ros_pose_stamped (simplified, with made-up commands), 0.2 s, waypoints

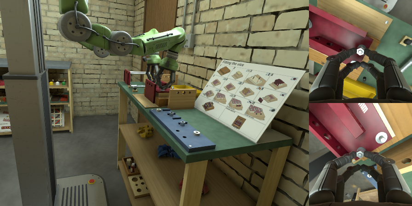R 493 -98 956, -19 6 -98, 77 -61 -19, 15, tips 18 -16 147, 18 15 147, -18 7 144, -18 -7 144. L 518 85 955, 5 -15 -99, -38 91 -16, 15, tips 18 15 146, 18 -16 148, -18 -7 143, -18 7 144. Base. Camera 92 -975 1153, 37 88 -29, 93 -36 8
right_pose: {position: {x: 0.4927, y: -0.0978, z: 0.9561}, orientation: {x: -0.893, y: -0.438, z: 0.073, w: 0.070}}
right_gripper: {position: 0.0153}
right_thumb: {thumb_x: 0.0179, thumb_y: -0.0162, thumb_z: 0.1474}
right_index: {index_x: 0.0184, index_y: 0.0151, index_z: 0.1465}
right_middle: {middle_x: -0.0184, middle_y: 0.0072, middle_z: 0.1437}
right_ring: {ring_x: -0.0184, ring_y: -0.0070, ring_z: 0.1438}
left_pose: {position: {x: 0.5178, y: 0.0851, z: 0.9550}, orientation: {x: -0.195, y: 0.978, z: -0.079, w: 0.008}}
left_gripper: {position: 0.0149}
left_thumb: {thumb_x: 0.0179, thumb_y: 0.0146, thumb_z: 0.1460}
left_index: {index_x: 0.0184, index_y: -0.0164, index_z: 0.1480}
left_middle: {middle_x: -0.0184, middle_y: -0.0074, middle_z: 0.1435}
left_ring: {ring_x: -0.0184, ring_y: 0.0069, ring_z: 0.1436}
base: {forward: 0.0000, left: 0.0000, turn_left: 0.000}

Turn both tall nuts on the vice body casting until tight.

right_pose: {position: {x: 0.5076, y: -0.0997, z: 0.9559}, orientation: {x: -0.614, y: -0.787, z: 0.010, w: 0.065}}
right_gripper: {position: 0.0226}
right_thumb: {thumb_x: 0.0180, thumb_y: -0.0207, thumb_z: 0.1464}
right_index: {index_x: 0.0184, index_y: 0.0180, index_z: 0.1453}
right_middle: {middle_x: -0.0184, middle_y: 0.0105, middle_z: 0.1437}
right_ring: {ring_x: -0.0184, ring_y: -0.0104, ring_z: 0.1438}
left_pose: {position: {x: 0.5066, y: 0.0946, z: 0.9561}, orientation: {x: -0.604, y: 0.795, z: 0.006, w: -0.063}}
left_gripper: {position: 0.0235}
left_thumb: {thumb_x: 0.0179, thumb_y: 0.0183, thumb_z: 0.1453}
left_index: {index_x: 0.0184, index_y: -0.0209, index_z: 0.1470}
left_middle: {middle_x: -0.0184, middle_y: -0.0108, middle_z: 0.1435}
left_ring: {ring_x: -0.0184, ring_y: 0.0102, ring_z: 0.1437}
base: {forward: -0.0004, left: -0.0008, turn_left: 0.000}
